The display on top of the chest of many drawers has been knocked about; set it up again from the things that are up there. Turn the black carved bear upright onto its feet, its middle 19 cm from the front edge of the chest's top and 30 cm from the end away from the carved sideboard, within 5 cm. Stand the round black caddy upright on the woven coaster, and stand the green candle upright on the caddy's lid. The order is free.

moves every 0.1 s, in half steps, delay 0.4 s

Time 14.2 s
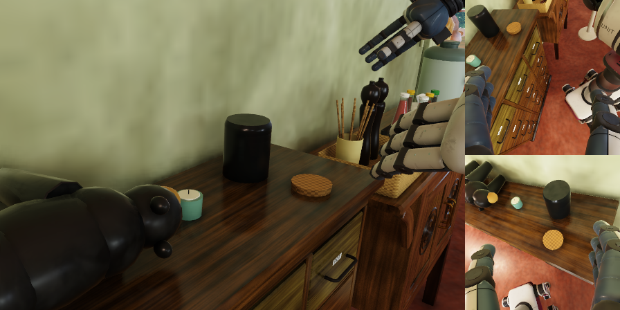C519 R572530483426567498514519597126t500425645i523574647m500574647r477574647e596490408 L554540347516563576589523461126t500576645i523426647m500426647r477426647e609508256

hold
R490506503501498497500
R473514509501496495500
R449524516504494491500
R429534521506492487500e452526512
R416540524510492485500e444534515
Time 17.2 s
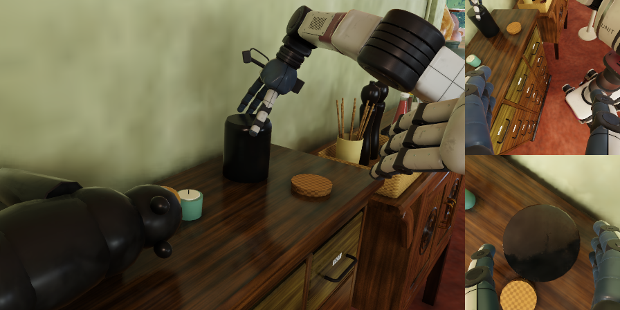C519 R511572499454589498496500600126t500425645i523574647m500574647r477574647e562521424 L554540346516563576589523461126t500576645i523426647m500426647r477426647e609508256

Rt500504500i500496500m500496500r500496500
Rt500512500i500488500m500488500r500488500
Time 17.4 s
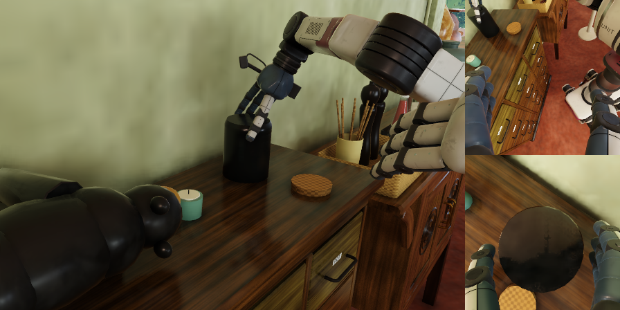C519 R510575499454589498496500600126t500425645i523574647m500574647r477574647e561522424 L554540347516563576589523461126t500576645i523426647m500426647r477426647e609508256

hold
Rt500510499i500490499m500490499r500490499
Rt500507499i500489499m500489499r500489499
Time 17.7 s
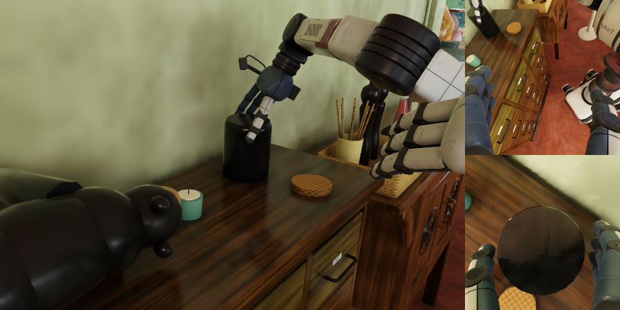C519 R510575499454589498496500600126t500425645i523573647m500573647r477573647e561523424 L554540347516563576589523461126t500576645i523426647m500426647r477426647e609508256

Rt500494500i500489500m500489500r500489500
Rt500502502i500499501m500498501r500499501
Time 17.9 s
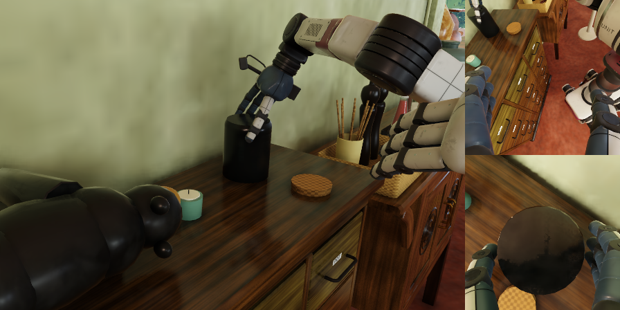C519 R510575499454589498496500600115t500432646i523565647m500565647r477565647e561523424 L554540347516563576589523461126t500576645i523426647m500426647r477426647e609508256

Rt500521504i500496502m500493502r500496502
Rt500539502i500488501m500488501r500491501
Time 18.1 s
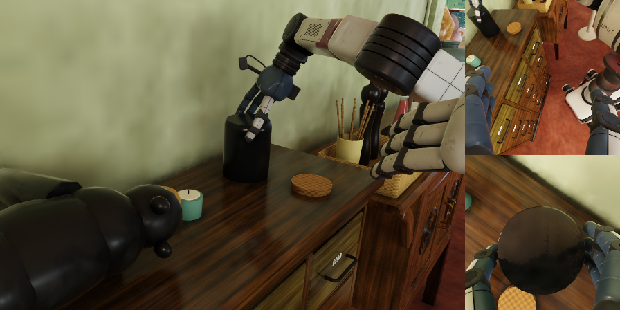C519 R509575499454589498496500600106t500436645i523559647m500560647r477559647e561523424 L554540346516563576589523461126t500576645i523426647m500426647r477426647e609508256

Rt500538501i500484501m500483502r500483501
Rt500536499i500478499m500476500r500477499
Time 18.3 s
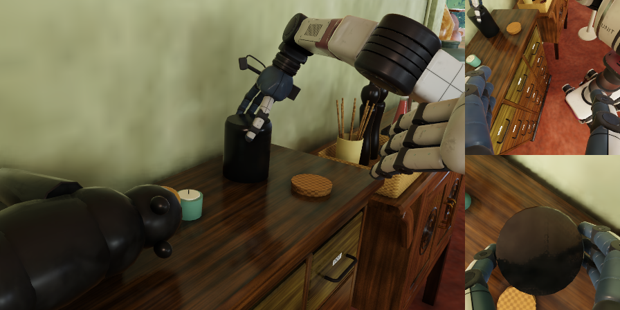C519 R510575499454589498496500600107t500432645i523553646m500556646r477554646e561523424 L554540347516563576589523461126t500576645i523426647m500426647r477426647e609508256

Rt500536498i500477499m500475500r500476499
R500500500
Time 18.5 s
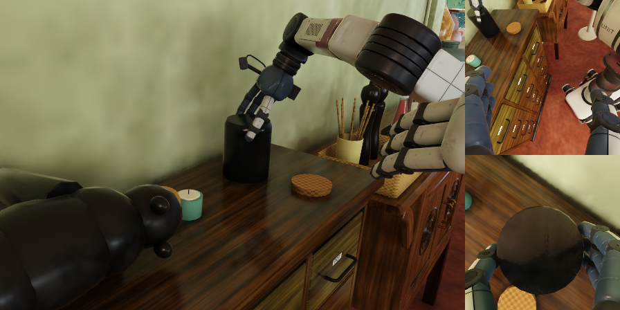C519 R510575499454589498496500600104t500437646i523555647m500559647r477556647e561522424 L554540346516563576589523461126t500576645i523426647m500426647r477426647e609508256

Ri500479500r500478500
hold
hold
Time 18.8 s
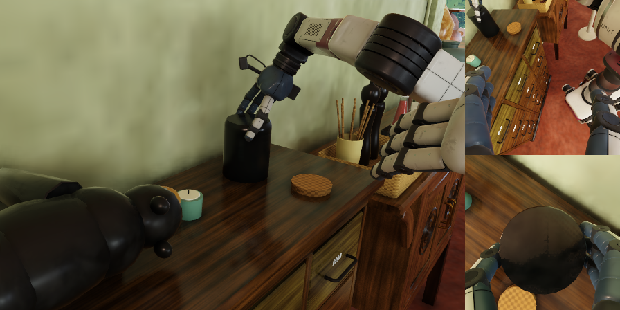C519 R510575499454589498496500600103t500439646i523555647m500559647r477556647e561522424 L554540346516563576589523461126t500576645i523426647m500426647r477426647e609508256

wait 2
R499498498
hold
